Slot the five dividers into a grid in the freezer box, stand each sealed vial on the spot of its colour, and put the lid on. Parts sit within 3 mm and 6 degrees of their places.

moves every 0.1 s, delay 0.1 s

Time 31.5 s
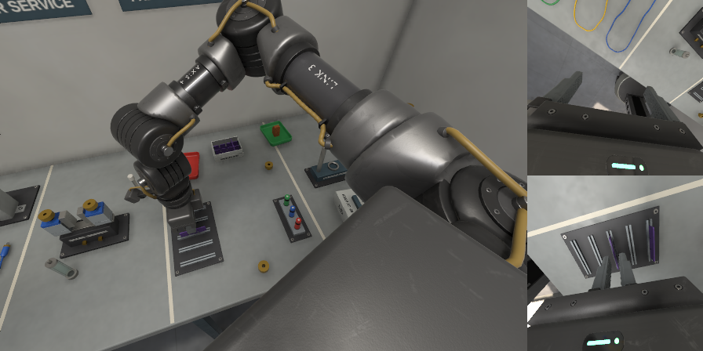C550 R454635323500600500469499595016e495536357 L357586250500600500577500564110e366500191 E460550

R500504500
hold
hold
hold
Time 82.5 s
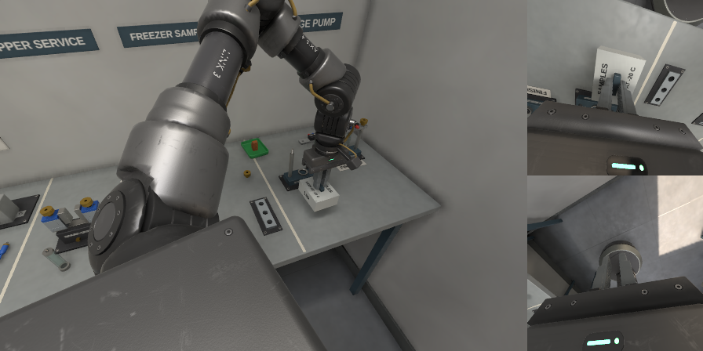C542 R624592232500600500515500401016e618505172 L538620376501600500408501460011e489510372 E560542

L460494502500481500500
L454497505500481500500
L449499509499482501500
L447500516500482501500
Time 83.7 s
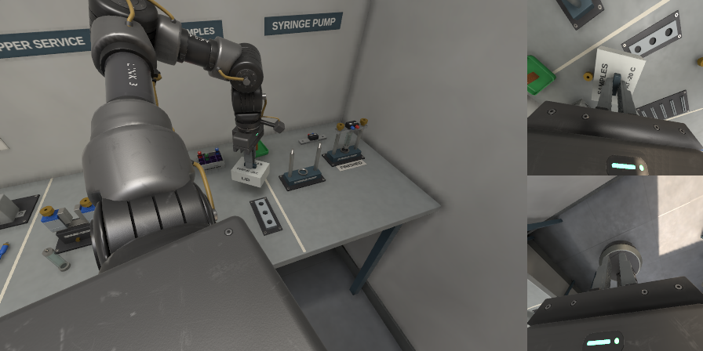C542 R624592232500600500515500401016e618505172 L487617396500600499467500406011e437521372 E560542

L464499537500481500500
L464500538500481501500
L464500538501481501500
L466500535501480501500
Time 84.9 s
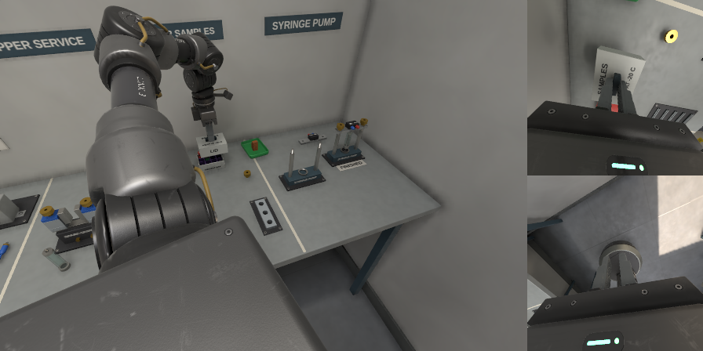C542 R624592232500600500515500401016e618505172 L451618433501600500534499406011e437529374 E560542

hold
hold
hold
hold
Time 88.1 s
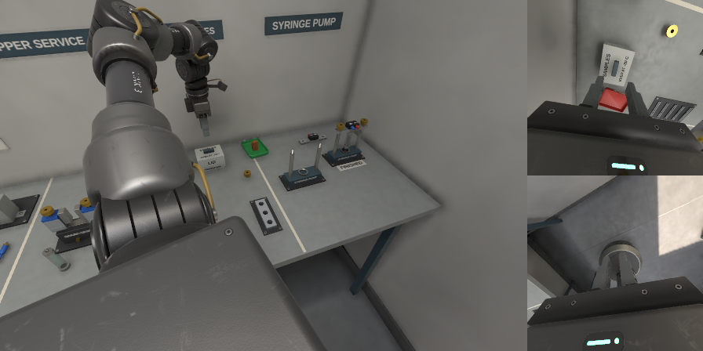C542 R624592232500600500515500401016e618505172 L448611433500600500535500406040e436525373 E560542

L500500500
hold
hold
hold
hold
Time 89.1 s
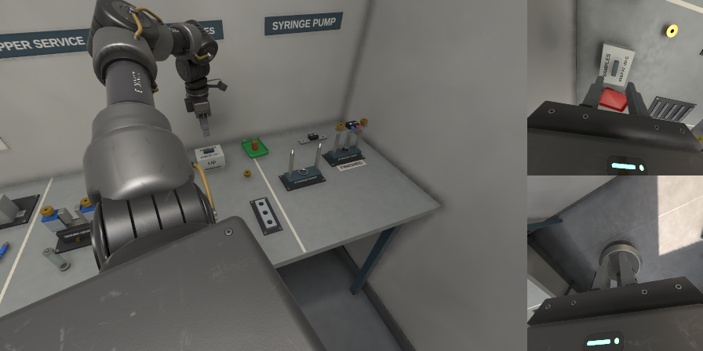C542 R624592232500600500515500401016e618505172 L448611433500600500535500406040e436525373 E560542

done
